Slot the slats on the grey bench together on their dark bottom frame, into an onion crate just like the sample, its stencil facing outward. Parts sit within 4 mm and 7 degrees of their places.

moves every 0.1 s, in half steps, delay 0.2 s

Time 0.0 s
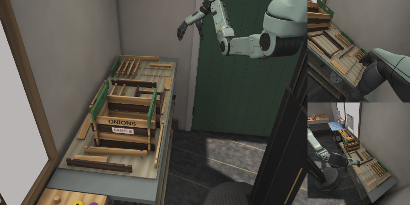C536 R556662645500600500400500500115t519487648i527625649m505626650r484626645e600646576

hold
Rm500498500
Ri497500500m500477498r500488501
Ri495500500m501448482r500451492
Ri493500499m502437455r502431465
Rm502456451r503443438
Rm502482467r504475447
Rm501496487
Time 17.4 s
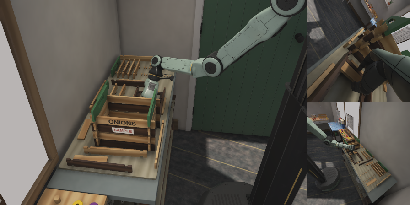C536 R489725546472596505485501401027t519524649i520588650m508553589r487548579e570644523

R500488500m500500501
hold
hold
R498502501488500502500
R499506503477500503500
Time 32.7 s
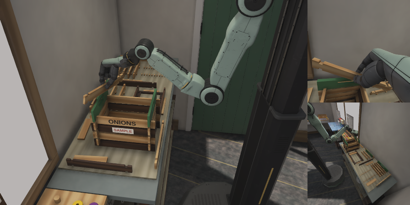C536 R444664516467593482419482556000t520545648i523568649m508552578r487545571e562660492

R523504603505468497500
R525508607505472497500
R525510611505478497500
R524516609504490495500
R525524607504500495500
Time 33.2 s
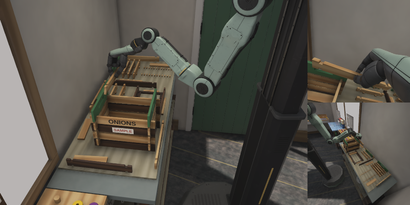C536 R451666545475594479406481530000t520545648i523568649m508552578r487545571e557657506

R523540599506502494500
R520554589506502494500
R515570574506504494500
R509586559506504494500
R503598539507502496500
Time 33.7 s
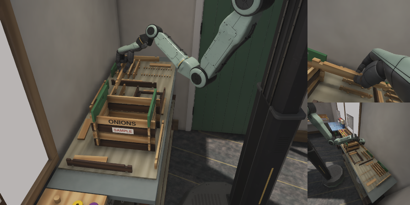C536 R457679572479596483406485529000t520545648i523568649m508552578r487545571e555654517

R500606521507502496500
R497610504
R495602496
R494588494503502501500
R494570494
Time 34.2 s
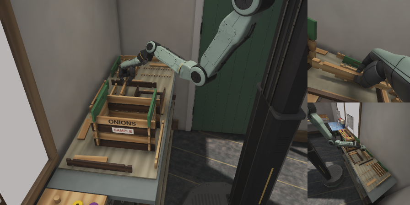C536 R457707578482597486405487529000t520545648i523568649m508552578r487545571e555654518

R496552493
R497534495
R498518496
hold
hold
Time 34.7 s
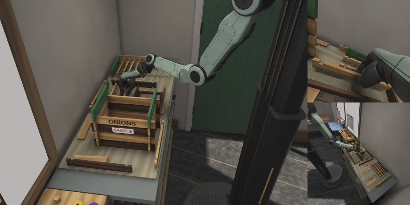C536 R456720577481597487406486530000t520545648i523568649m508552578r487545571e554653518

hold
R499502498501502497500
R499506498499502494500
R499508498499502494500
R500508500500502496500
R500508500500502496500
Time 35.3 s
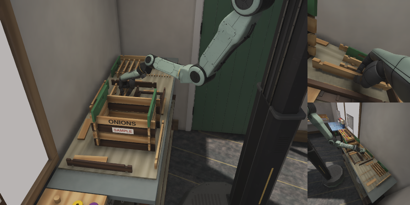C536 R456721577484598487406489531000t520545648i523568649m508552578r487545571e553653518

R502510499500502496500
R502510499
R500510500
R498510501
R500510500
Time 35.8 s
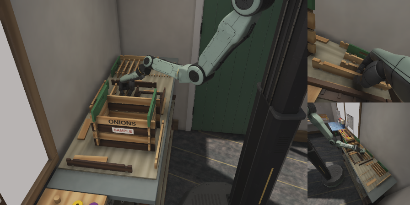C536 R457724577487598487406492533000t520545648i523568649m508552578r487545571e552652519

R502510499
R500510500
R500508500
hold
R502504499
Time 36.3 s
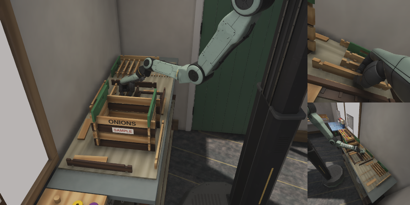C536 R456727577487598487406492533000t520545648i523568649m508552578r487545571e552652519

hold
hold
R500506500t501510497i501491497
Rt500502500i500498500
Rt500499500i500501500
R500504500
